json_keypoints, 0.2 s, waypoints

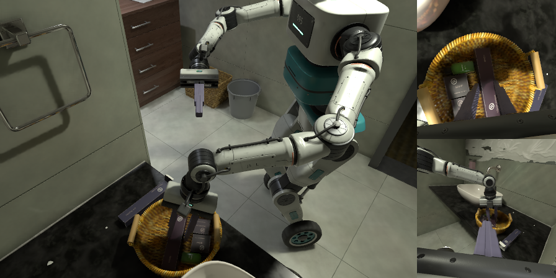R 510 217 220, 9 95 -30, 100 -9 2, 0. L 595 519 33, 27 6 -96, 94 -24 25, 36. Camera 556 939 746, -8 -75 -66, -99 11 0
{"right": {"points": [498.9, 103.0, 255.7, 499.7, 217.9, 219.4, 519.6, 216.1, 219.9]}, "left": {"points": [562.6, 512.4, 148.0, 621.5, 512.7, 39.8, 569.4, 526.2, 25.8]}}

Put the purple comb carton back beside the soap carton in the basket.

{"right": {"points": [499.3, 103.0, 255.6, 500.0, 217.9, 219.3, 519.9, 216.2, 219.8]}, "left": {"points": [564.8, 507.2, 160.3, 618.8, 506.7, 49.6, 566.2, 520.5, 37.9]}}
